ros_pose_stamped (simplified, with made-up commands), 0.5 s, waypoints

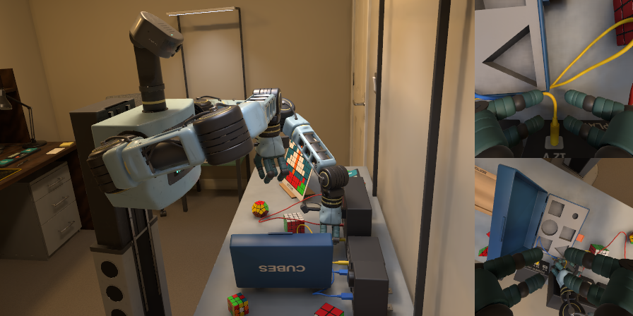R 347 44 290, 0 -1 -100, -52 86 -1, 23, tips 19 -20 109, 19 19 109, -19 20 109, -19 -20 109. L 483 189 32, -7 -1 -100, -10 99 0, 22, tips 19 19 109, 19 -19 109, -19 -20 109, -19 20 109. Base. Camera 577 -913 701, -30 90 -32, 95 29 -8
right_pose: {position: {x: 0.3469, y: 0.0439, z: 0.2896}, orientation: {x: 0.268, y: -0.963, z: 0.003, w: 0.000}}
right_gripper: {position: 0.0227}
right_thumb: {thumb_x: 0.0186, thumb_y: -0.0195, thumb_z: 0.1093}
right_index: {index_x: 0.0186, index_y: 0.0194, index_z: 0.1094}
right_middle: {middle_x: -0.0186, middle_y: 0.0195, middle_z: 0.1090}
right_ring: {ring_x: -0.0186, ring_y: -0.0196, ring_z: 0.1091}
left_pose: {position: {x: 0.4833, y: 0.1886, z: 0.0318}, orientation: {x: 0.052, y: -0.998, z: 0.004, w: 0.036}}
left_gripper: {position: 0.0225}
left_thumb: {thumb_x: 0.0186, thumb_y: 0.0194, thumb_z: 0.1090}
left_index: {index_x: 0.0186, index_y: -0.0193, index_z: 0.1090}
left_middle: {middle_x: -0.0186, middle_y: -0.0197, middle_z: 0.1089}
left_ring: {ring_x: -0.0186, ring_y: 0.0197, ring_z: 0.1088}
base: {forward: 0.0000, left: 0.0000, turn_left: 0.000}

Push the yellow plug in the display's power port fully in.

right_pose: {position: {x: 0.3471, y: 0.0439, z: 0.2895}, orientation: {x: 0.268, y: -0.963, z: 0.003, w: 0.000}}
right_gripper: {position: 0.0218}
right_thumb: {thumb_x: 0.0186, thumb_y: -0.0189, thumb_z: 0.1089}
right_index: {index_x: 0.0186, index_y: 0.0192, index_z: 0.1096}
right_middle: {middle_x: -0.0186, middle_y: 0.0189, middle_z: 0.1084}
right_ring: {ring_x: -0.0186, ring_y: -0.0198, ring_z: 0.1094}
left_pose: {position: {x: 0.4534, y: 0.2449, z: 0.2168}, orientation: {x: -0.169, y: -0.986, z: 0.002, w: 0.013}}
left_gripper: {position: 0.0226}
left_thumb: {thumb_x: 0.0186, thumb_y: 0.0195, thumb_z: 0.1091}
left_index: {index_x: 0.0186, index_y: -0.0195, index_z: 0.1089}
left_middle: {middle_x: -0.0186, middle_y: -0.0201, middle_z: 0.1088}
left_ring: {ring_x: -0.0186, ring_y: 0.0192, ring_z: 0.1085}
base: {forward: 0.0001, left: 0.0000, turn_left: 0.000}
